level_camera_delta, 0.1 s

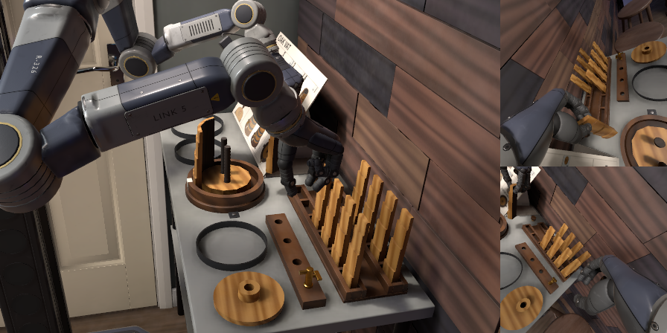R 93 429 695, 0 100 0, 84 0 54, 26, tips 15 26 124, 24 67 125, 6 67 125, -10 40 66, -21 39 59. L 79 500 1112, 1 100 0, -73 0 68, 5, tips 15 -36 124, 24 -55 125, 7 -56 125, -10 -43 56, -22 -42 51. Base. Camera 703, 1 50 87, 100 -3 0

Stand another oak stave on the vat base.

R500500500500500500499t500500500i500500500r500500500l500500500 L474499513500518501495t502484495i498508497m499507497r500500500l501500500 B500500500
